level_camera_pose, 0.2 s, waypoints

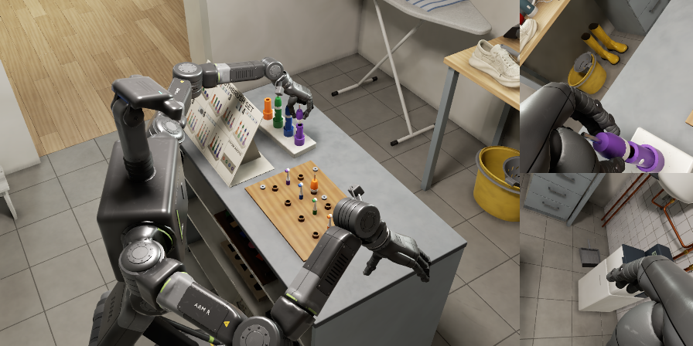R 271 1009 763, 0 100 0, 100 0 4, 96, tips 15 -12 123, 21 106 124, 4 106 125, -13 107 122, -28 104 102. L 115 1237 1644, 0 100 0, -100 0 -7, 19, tips 15 -26 124, 24 -60 126, 6 -60 125, -10 -43 56, -22 -42 51. Base. Camera 1398, -2 68 73, 100 3 0
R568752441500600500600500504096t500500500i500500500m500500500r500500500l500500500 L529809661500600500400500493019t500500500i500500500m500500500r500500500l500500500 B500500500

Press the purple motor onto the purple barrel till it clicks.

L529810661498600494400498493003t504467487i496519492m500514493l501501500
